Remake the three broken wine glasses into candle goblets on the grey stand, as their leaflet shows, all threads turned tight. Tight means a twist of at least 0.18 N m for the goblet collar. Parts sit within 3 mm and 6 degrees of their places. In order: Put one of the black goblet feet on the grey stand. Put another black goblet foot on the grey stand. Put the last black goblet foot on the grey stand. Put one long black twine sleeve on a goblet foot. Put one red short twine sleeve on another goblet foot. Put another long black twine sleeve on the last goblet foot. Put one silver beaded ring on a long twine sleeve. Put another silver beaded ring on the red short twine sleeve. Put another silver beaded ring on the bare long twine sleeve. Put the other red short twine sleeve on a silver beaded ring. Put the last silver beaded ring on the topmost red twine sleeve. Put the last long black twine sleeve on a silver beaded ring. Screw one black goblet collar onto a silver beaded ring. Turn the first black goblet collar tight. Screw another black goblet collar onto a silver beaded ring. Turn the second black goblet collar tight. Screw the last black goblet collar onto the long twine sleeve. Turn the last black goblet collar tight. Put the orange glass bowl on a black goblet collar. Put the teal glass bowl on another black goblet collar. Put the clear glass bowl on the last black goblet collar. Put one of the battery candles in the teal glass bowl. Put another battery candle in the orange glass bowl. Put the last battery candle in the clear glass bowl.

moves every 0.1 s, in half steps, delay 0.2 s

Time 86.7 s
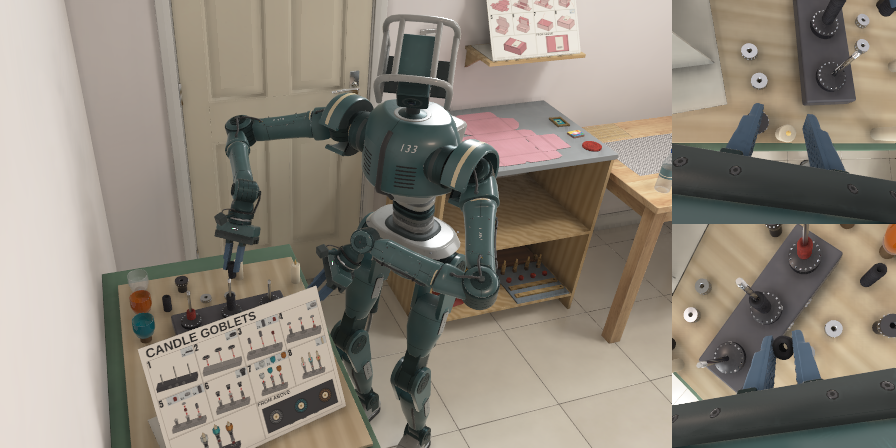C534 R440778610484587453405500532020e435726710 L493783588440580492486500599046e592746557

R581474488e497496457
R560480491
R537488493
R516496497
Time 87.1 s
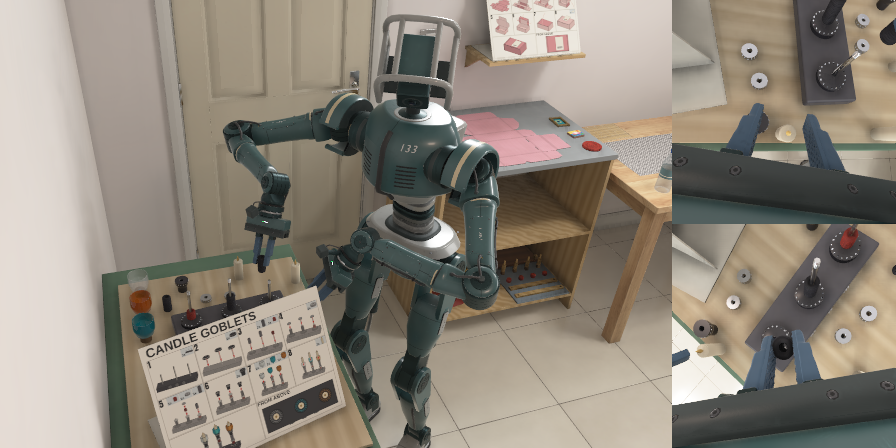C534 R462771608484587453405500532020e435725699 L493783588440580492486500599046e592746557

hold
R500500500
hold
R499500498
R496504487
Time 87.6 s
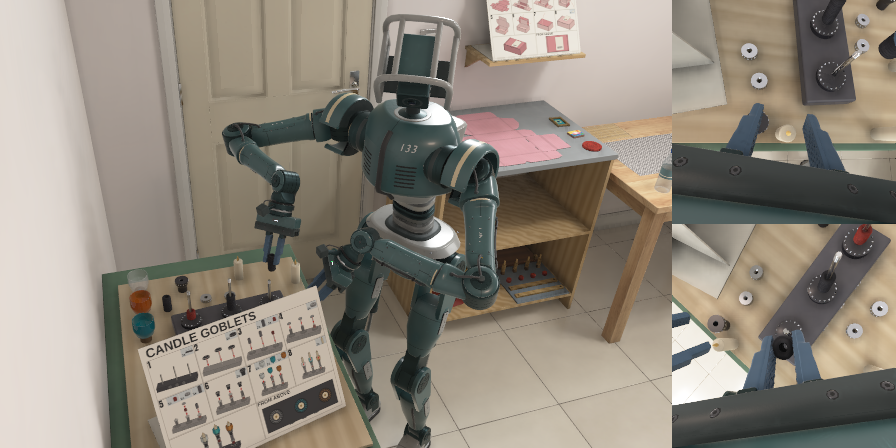C534 R465770607484587453405500532020e435725697 L493783588440580492486500599046e592746557

R493508477
R493512477
R495514485498500501500
R497514493
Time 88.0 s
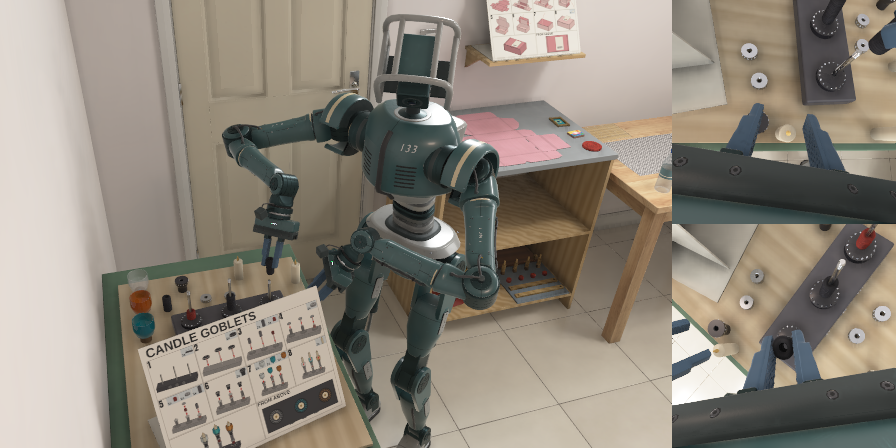C534 R464771604484587453405500532020e435726695 L493783588440580492486500599046e592746557

R499514498
R500516500
R500518500
R500512500
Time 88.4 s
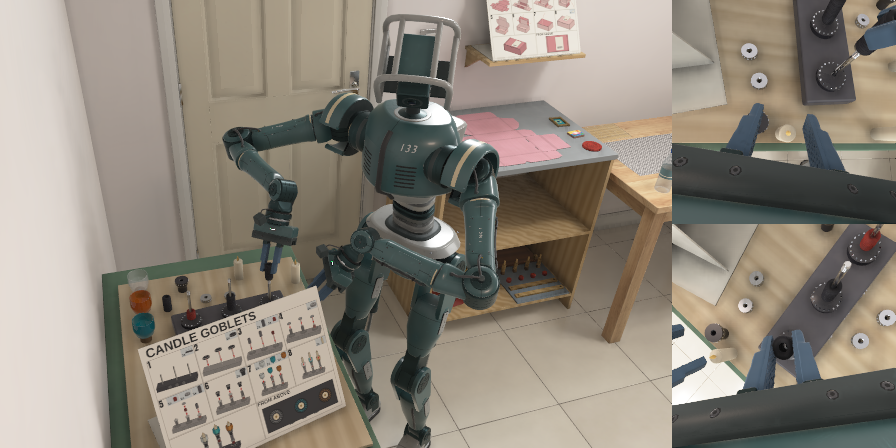C534 R464774603484587452405500532020e435727694 L493783588440580492486500599046e592746557

hold
hold
hold
R500518500
R500538500
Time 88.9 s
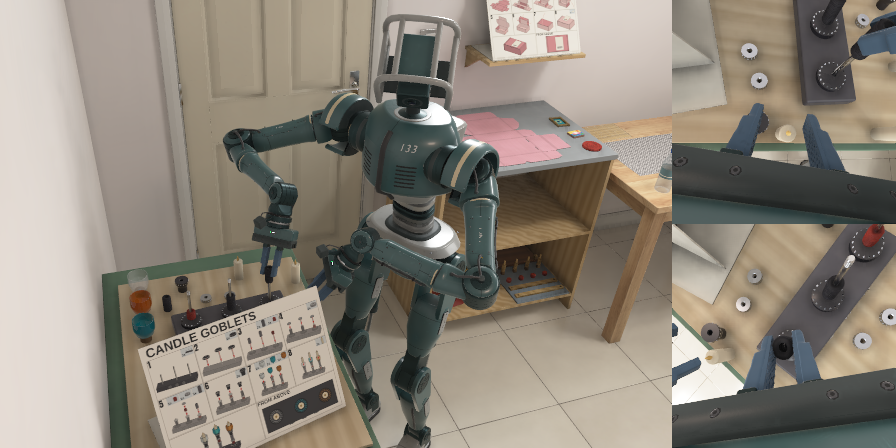C534 R464776603484587452405500532020e436729694 L493783588440580492486500599046e592746557

R500546500
R501544502
R501544502
R500542500e504512498
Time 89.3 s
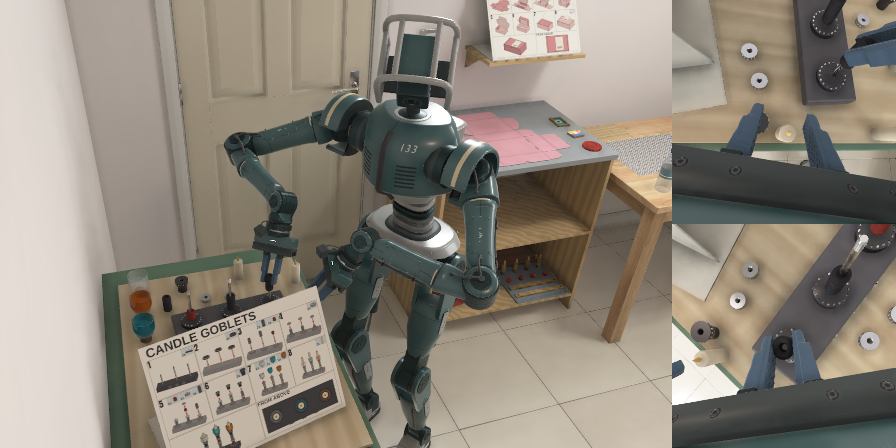C534 R464784603484587452405500532020e436732695 L493783588440580492486500599046e592746557

R500528500
R500512500500500500516
hold
hold
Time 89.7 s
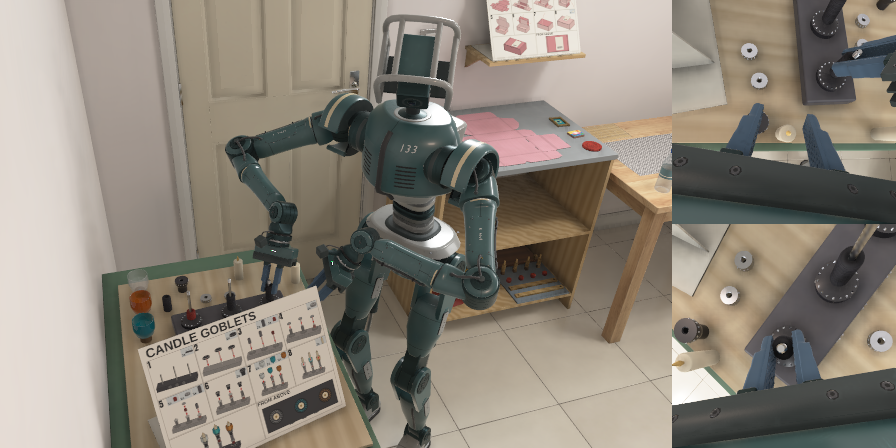C534 R464791603484586452405500532024e437735695 L493783588440580492486500599046e592746557

hold
hold
hold
R500474500
R498446501500500500511
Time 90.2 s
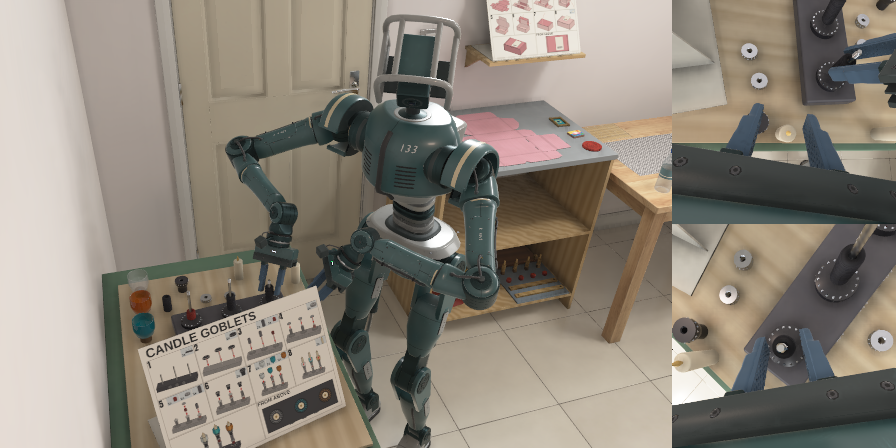C534 R464792603484586452405500532036e437735695 L493783588440580492486500599046e592746557

R495434503
R485434505
R466452512
R445474520
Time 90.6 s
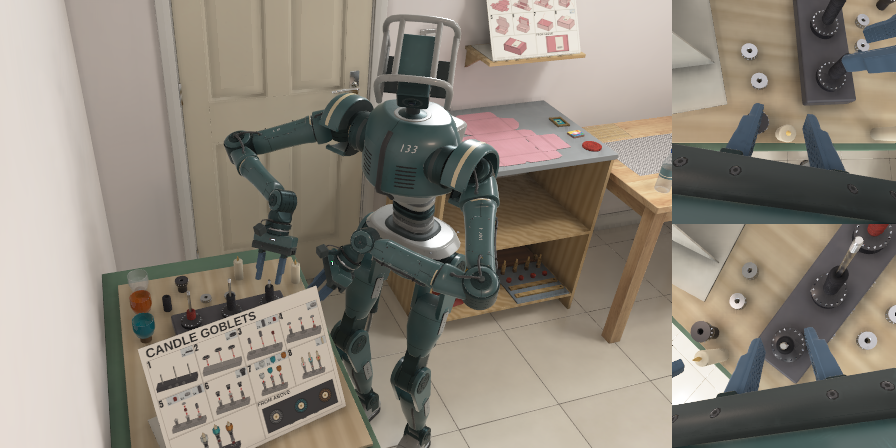C534 R463780603484586452405500532047e436731695 L493783588440580492486500599046e592746557

R426498522
R416518523
R414536524e501492544
R414548524502500499500
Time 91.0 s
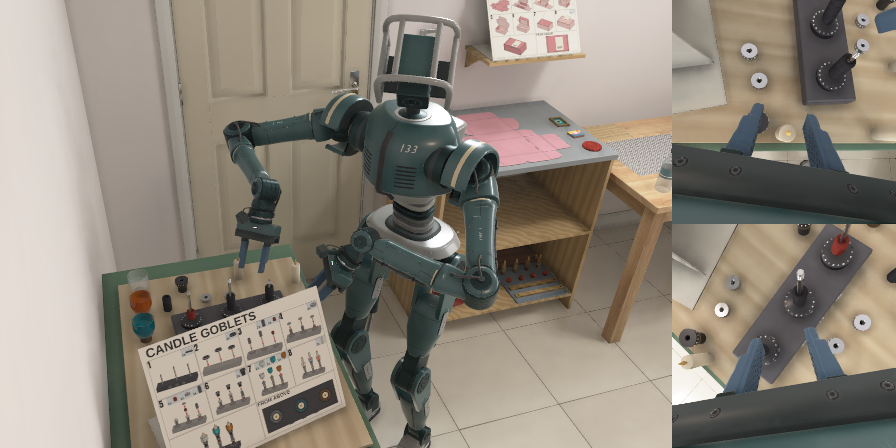C534 R449776607484586452405500532047e435727703 L493783588440580492486500599046e592746557

R417554522
R421558520
R426554518
R436548515
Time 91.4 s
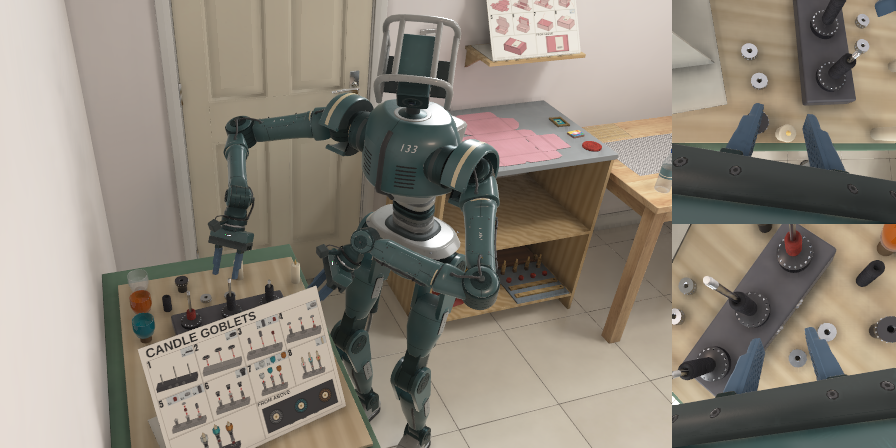C534 R428789612485587453405500532047e436727712 L493783588440580492486500599046e592746557

R454536511
R472522507
R487510504
hold
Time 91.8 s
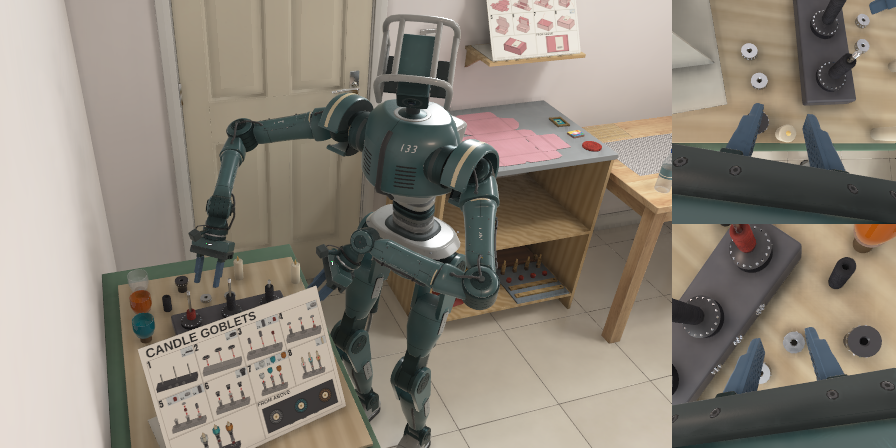C534 R418796614484587453405500532047e436729712 L493783588440580492486500599046e592746557

R499500498
hold
R500504500
R500520500500498500500
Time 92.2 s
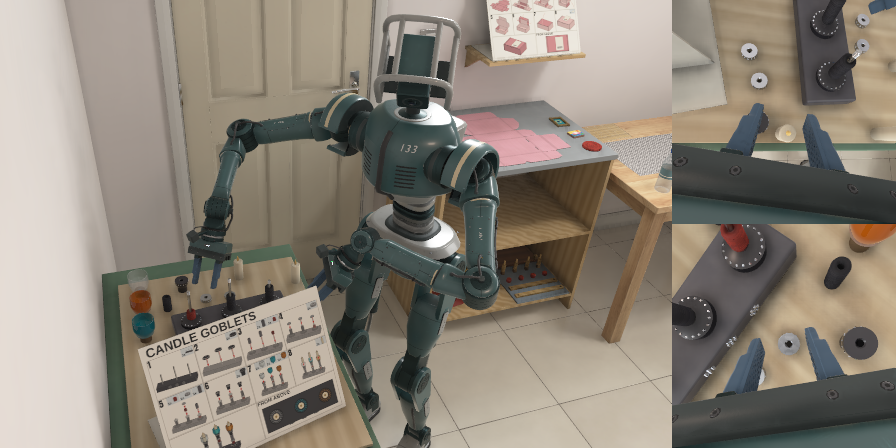C534 R417797614484587453405500532047e436730712 L493783588440580492486500599046e592746557

R499540498
R499548498
R500544500
R501532502
